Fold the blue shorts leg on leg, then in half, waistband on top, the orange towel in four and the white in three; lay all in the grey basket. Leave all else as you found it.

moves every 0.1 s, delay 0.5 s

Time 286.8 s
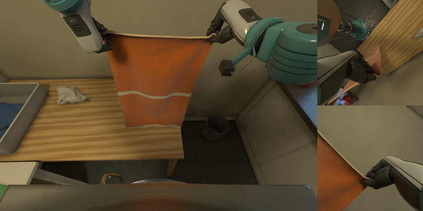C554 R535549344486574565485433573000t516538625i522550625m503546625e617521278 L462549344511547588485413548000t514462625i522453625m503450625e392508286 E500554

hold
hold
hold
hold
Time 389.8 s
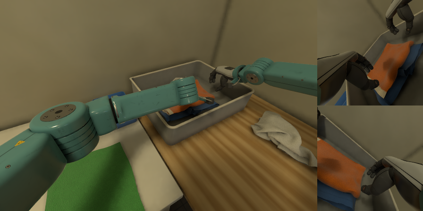C541 R567591391491594532474467591036t515521624i521572625m504572625e606538291 L520591367500594533501533406036t515479624i521428625m504427625e455555293 E494541

hold
hold
hold
R494500496501498500500t500498500i500502500m500502500 L491499497501500500500t500502500i500498500m500498500
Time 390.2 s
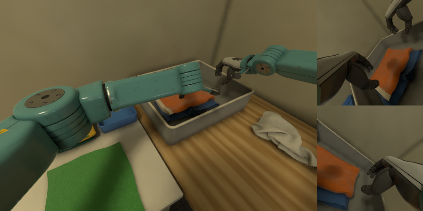C541 R570581389493594532479467592036t515521624i521572625m504572625e610533287 L521581364501594533498533406036t515479624i521428625m504427625e453547294 E494541

R487500492502496501500 L480498493501501500500
R481500489502495501500 L471498491
R478500487502495501500 L467498489500501500500
R475500485502495501500 L463497488500501500500e457499500
R472500483502495501500 L459497486500501500500e454498497
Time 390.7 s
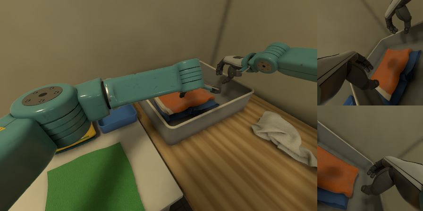C541 R570580389493595532480468592036t515521624i521572625m504572625e610532286 L521580364501595532497532405036t515479624i521428625m504427625e453545294 E494541

R469500482502495501500 L455496485500501500500e451498493
R467499481502495501500 L452495484500501500500e449499489
R466500480502495501500 L449495483500501500500e448499485
R464500479501495501500 L448496482500501500500e447499480
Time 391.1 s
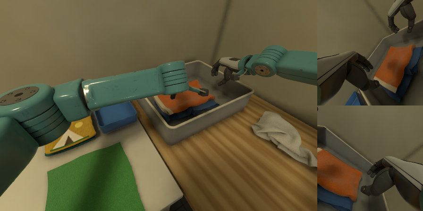C541 R563580385490594534474465590040t515519624i521574625m504574625e611533285 L511579360502594533496533406040t515480624i521426625m504425625e439547296 E494541

R463500479501495501500 L446495482500501500500e448498475
R463499478502495501500 L445495482500501501500e449498470
R463500478502495501500 L445495482500501501500e450498465
R463500478502494501500 L446495482500501500500e452497460
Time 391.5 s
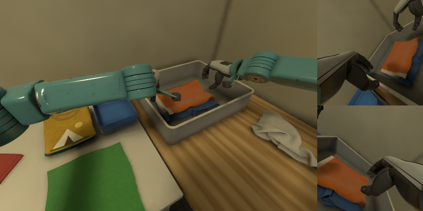C541 R550580377486592536468461587040t515519624i521574625m504574625e612534285 L492577354503594534494534406040t515481624i521426625m504425625e419546293 E494541

R463500479502494501500 L447496482500501500500e455496456
R464499479502495501500 L448495482500501500500
R466500480502495502500 L450495483500501500500
R468500481502495502500 L452496484500501500500
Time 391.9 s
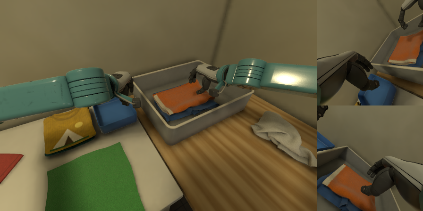C541 R535580368482591537463459583040t515519624i521574625m504574625e610536287 L469575347503594535493535407040t515481624i521426625m504425625e396545283 E494541

R470500483501495501500e486501510 L455496485500501500500
R473499484501495501500e486499509 L459496486501501500500
R476499486502495501500 L464497488
R479500487502495501500 L468497489500501500500
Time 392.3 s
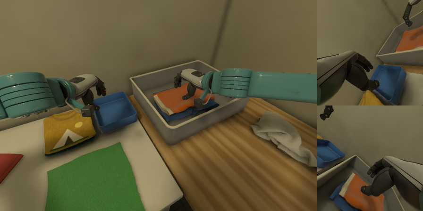C541 R519579359478590539457456579040t515519624i521574625m504574625e606538291 L447573339504593536491536407040t515481624i521426625m504425625e378544265 E494541

R483501490502495501500 L473497492500501500500
R486501492502495501500 L479498493
R492500496 L489499496
hold
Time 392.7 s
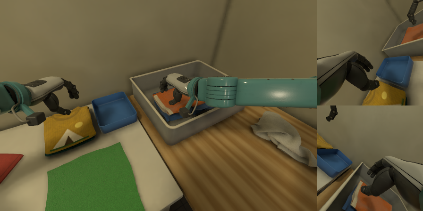C541 R506579352474588539452453574040t515519624i521574625m504574625e600539295 L428571333504593536490537408040t515481624i521426625m504425625e367543245 E494541

hold
hold
E502500
E516506
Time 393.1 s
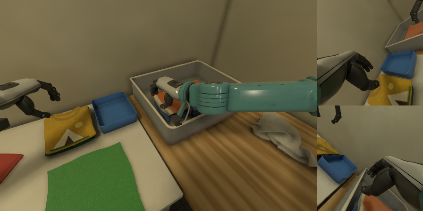C541 R498579348470587540448450569040t515519624i521574625m504574625e597541297 L416570329505593537488537408040t515481624i521426625m504425625e364542232 E494541

E536514
E548519
E541516
hold
hold
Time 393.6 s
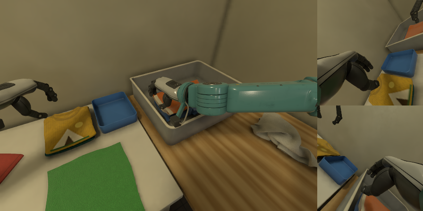C541 R497579347469587540447450569040t515519624i521574625m504574625e597541297 L415570329505593537488537408040t515481624i521426625m504425625e364542232 E494541

hold
hold
hold
hold
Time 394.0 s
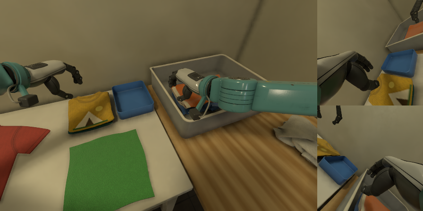C545 R517578347476587544459450576040t515519624i521574625m504574625e606540281 L433569341511593535474537411040t515481624i521426625m504425625e366541254 E504545

hold
B500500497
B500500490
B500499482
B500499473
B500499464
B500498456
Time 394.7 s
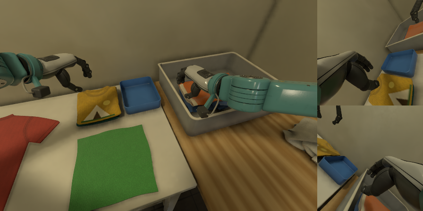C546 R521578346478587545462450578040t515519624i521574625m504574625e608540277 L437569344512593535470537412040t515481624i521426625m504425625e367540259 E506546

B500498449
B500498442
B500498436
B500497431
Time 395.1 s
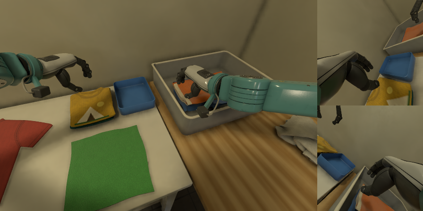C546 R521578346478587545462450578040t515519624i521574625m504574625e608540277 L437569344512593535470537412040t515481624i521426625m504425625e367540259 E506546

L500500500 B500497427
B500497424
B500497421
B499497420
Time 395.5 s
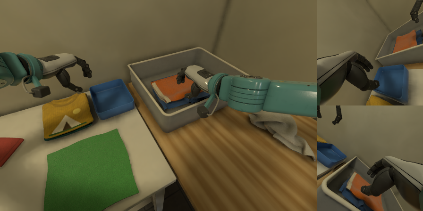C546 R521578346478587545462450578040t515519624i521574625m504574625e608540277 L437569344512593535470537412040t515481624i521426625m504425625e367540259 E506546

L500500500501501500500 B499497419
B500497420
L500500500500500500500 B500497421
B500497423
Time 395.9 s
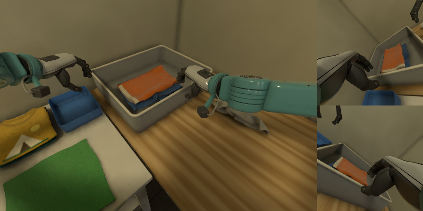C546 R521578346478587545462450578040t515519624i521574625m504574625e608540277 L437569344512593535470537412040t515481624i521426625m504425625e367540259 E506546

B500498427
B500498431
B500498436
B500498442
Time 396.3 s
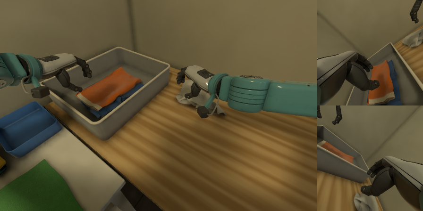C546 R521578346478587545462450578040t515519624i521574625m504574625e608540277 L437569344512593535470538412040t515481624i521426625m504425625e367540259 E506546

B500498449
B500498456
B500498464
B500499472
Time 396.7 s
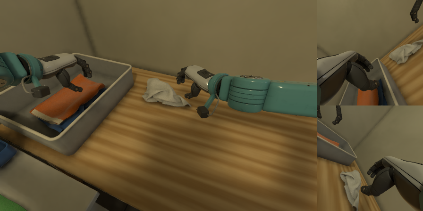C546 R521578346478587545462450578040t515519624i521574625m504574625e608540277 L437569344512593535470537412040t515481624i521426625m504425625e367540259 E506546

B500500481
B500500490
hold
hold
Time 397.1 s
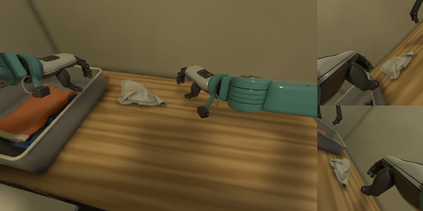C546 R521578346478587545462450578040t515519624i521574625m504574625e608540277 L437569344512593535470537412040t515481624i521426625m504425625e367540259 E506546

hold
hold
hold
R495506503501498501500
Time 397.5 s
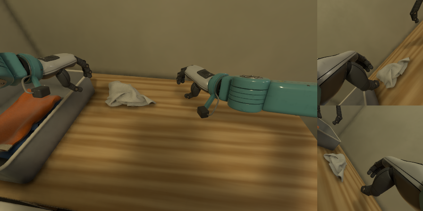C546 R521578346478587545462450578040t515519624i521574625m504574625e608540277 L437569344512593535470537412040t515481624i521426625m504425625e367540259 E506546

R490512507503495502500
R487517509503494502500
R485518510503494502500
R483520511503494502500
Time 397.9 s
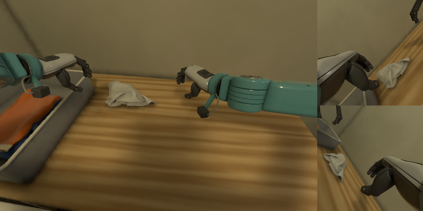C546 R521578346478587545462450578040t515519624i521574625m504574625e608540277 L437569344512593535470537412040t515481624i521426625m504425625e367540259 E506546

R482522513503494502500
R481523514503494502500
R480523514503494503500
R481523513504494503500
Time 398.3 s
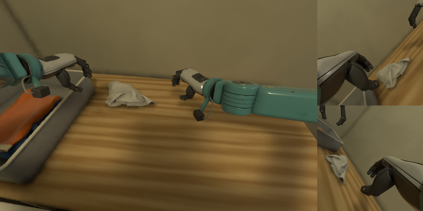C546 R517583349473585546458447574040t515519624i521574625m504574625e606544278 L437569344512593535470537412040t515481624i521426625m504425625e367540259 E506546

R482523513504494502500
R483522513503494502500
R484520512503494502500
R486518511503494502500
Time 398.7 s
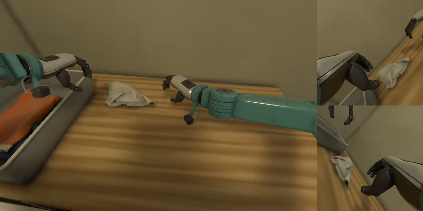C546 R508592355466582547454442567040t515519624i521574625m504574625e601553282 L437569344512593535470537412040t515481624i521426625m504425625e367540259 E506546

R488516510503494502500
R490513508503496502500
R491512507502498502500
R492512507501498501500
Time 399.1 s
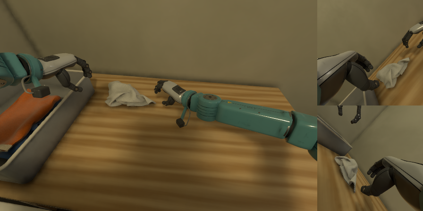C546 R501601360460578547450438560040t515519624i521574625m504574625e593564283 L437569344512593535470537412040t515481624i521426625m504425625e367540259 E506546

R492511508501498501500
R493510507
R494509506501499501500
R495506505501498501500
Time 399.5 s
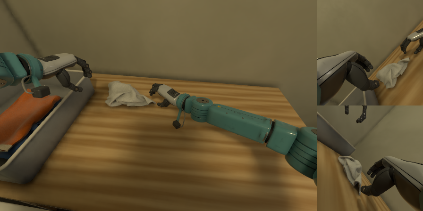C546 R495607364454575547447434554040t515519624i521574625m504574625e585572283 L437569344512593535470537412040t515481624i521426625m504425625e367540259 E506546

R497505503
hold
hold
R500500501
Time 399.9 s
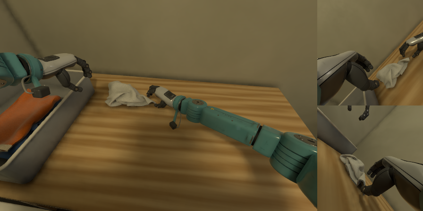C546 R492612367452574547447433552040t515519624i521574625m504574625e579577283 L437569344512593535470537412040t515481624i521426625m504425625e367540259 E506546

hold
R500500500500499500500
hold
hold
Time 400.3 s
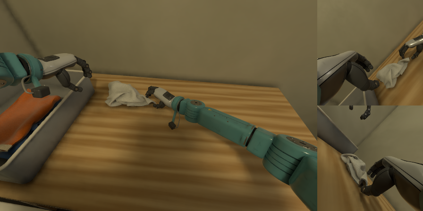C546 R491614368451573547447432550040t515519624i521574625m504574625e575579283 L437569344512593535470537412040t515481624i521426625m504425625e367540259 E506546

R496501503
R493502505
R490502507
R490503508
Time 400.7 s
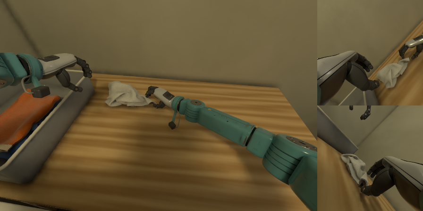C546 R491614368450573546446432550040t515519624i521574625m504574625e575579283 L437569344512593535470537412040t515481624i521426625m504425625e367540259 E506546

R491502507
R493502506
R495501506
R495501506
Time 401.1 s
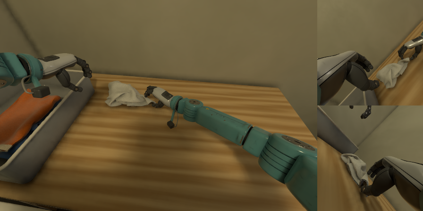C546 R489614370450573546446432550040t515519624i521574625m504574625e573579283 L437569344512593535470537412040t515481624i521426625m504425625e367540259 E506546

R496500506
R498500506
R500499505
R501497505
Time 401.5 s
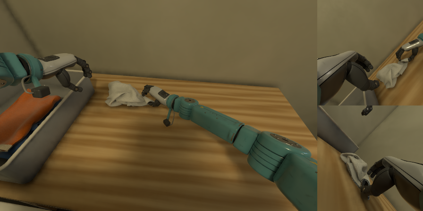C546 R486615373450573546446432550040t515519624i521574625m504574625e566579285 L437569344512593535470537412040t515481624i521426625m504425625e367540259 E506546

R502495505
R502494504
R502493503
R502494502
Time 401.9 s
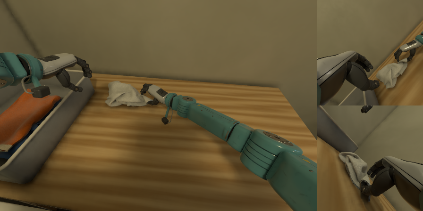C546 R484615375450573546446432550040t515519624i521574625m504574625e562578286 L437569344512593535470537412040t515481624i521426625m504425625e367540259 E506546

R501497501
hold
hold
hold
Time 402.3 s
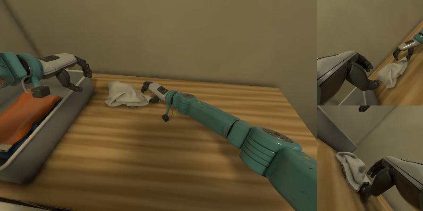C546 R485613377450573546446432550040t515519624i521574625m504574625e561576287 L437569344512593535470537412040t515481624i521426625m504425625e367540259 E506546

hold
R501500501498503501500t500506500i500495500m500495500
R502500502497505502500
R504500503496505502500
R504500504496505503500t500503500m500499500
R505499504496505503500t501510498i500494499m500497499
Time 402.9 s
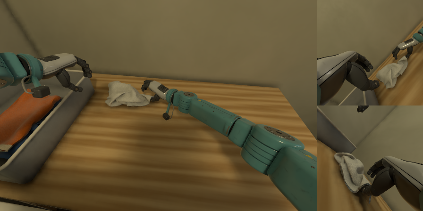C546 R485612377450573546446432550040t515519624i521574625m504574625e562575287 L437569344512593535470537412040t515481624i521426625m504425625e367540259 E506546

R505499504496506502500t500502500i500499500m500499500
R505499505496506502500t500507498i500495499m500497499
R505500504495505502500t499495501i500502501m500500501
R504500504495505502500
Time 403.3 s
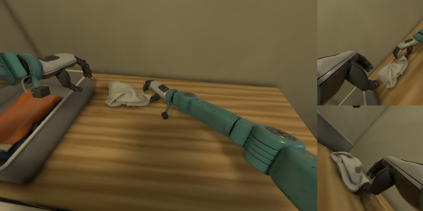C546 R487612378451574546451433556030t515525624i521570625m504569625e562575287 L437569344512593535470537412040t515481624i521426625m504425625e367540259 E506546

R504500504496505502500m500501501
R503500503496505502500
R503500502496505502500
R502500501498504502500
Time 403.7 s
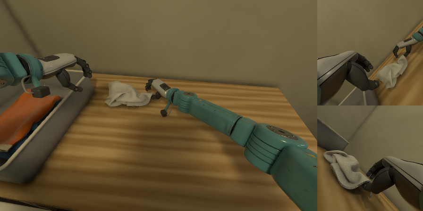C546 R489612380452575545459435564021t515531623i521566625m504567624e563575287 L437569344512593535470537412040t515481624i521426625m504425625e367540259 E506546

hold
R500500500500500500500
hold
hold
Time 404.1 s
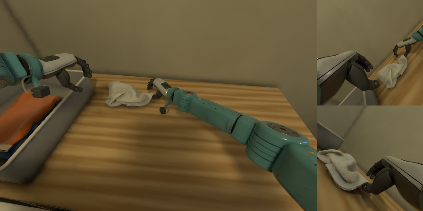C546 R490612381453577544465438571027t515526624i521568626m504568625e564573288 L437569344512593535470537412040t515481624i521426625m504425625e367540259 E506546

R501501500499502501500t500504500i500496500m500497500
R502502500497504502500t500506500i500494500m500495500
R502502499497505503500i500493500m500495500
R502502499497505503500t500505500i500493500m500495500
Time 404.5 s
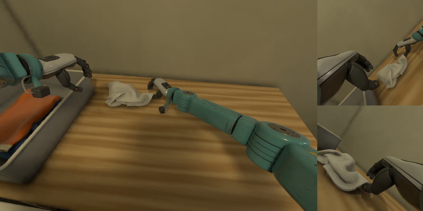C546 R491612382453577544468439572028t515526624i521568626m504568625e564574288 L437569344512593535470537412040t515481624i521426625m504425625e367540259 E506546

R502502500497505503500t500505500i500493500m500495500e501501500
R501501500497504502500t500505500i500493500m500495500
R501502499498503501500t500505500i500493500m500494500
R501502498t500505500i500493499m500494500
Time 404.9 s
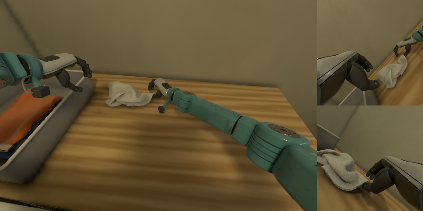C546 R491612382453577544472440575020t515529625i521564626m504565625e564574288 L437569344512593535470537412040t515481624i521426625m504425625e367540259 E506546

R501502498t500505500i500492499m500494500
R500501498t500506499i500493498m500494499
Rt500507499m500494499
Rt500503499i500497499m500494500
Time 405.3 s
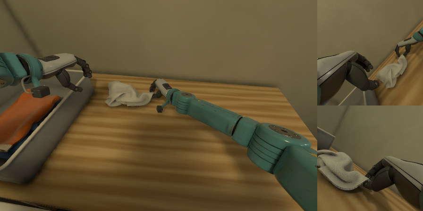C546 R492613381453577544479442579008t515535625i521556626m504559626e565574287 L437569344512593535470537412040t515481624i521426625m504425625e367540259 E506546

Rt500505499i500496499m500499500
Rt501516495i499489496m501496498
Rt503527489i498482492m501493495
Rt504534485i497478490m501490494
